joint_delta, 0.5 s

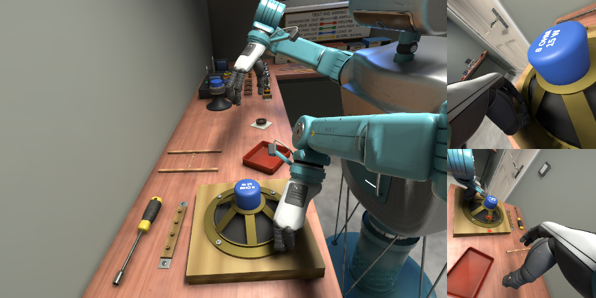R joints 124 50 -72 123 94 -83 43, 459 -136 1063, 0 0 -100, 83 56 0, 81, tips 15 -1 124, 21 94 126, 4 95 126. L joints 134 35 -122 132 78 -95 147, 456 219 875, 0 0 -100, -57 -82 0, 0, tips 18 -36 106, 18 -56 108, 7 -45 64. Torso joints 176. Base. Camera 575 529 1310, -3 -85 -53, -99 10 -10

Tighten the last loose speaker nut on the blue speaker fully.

R500500500500500500500501t500500500i500500500m500501500 L506525494527457521442501t502481488i505521484m500500500
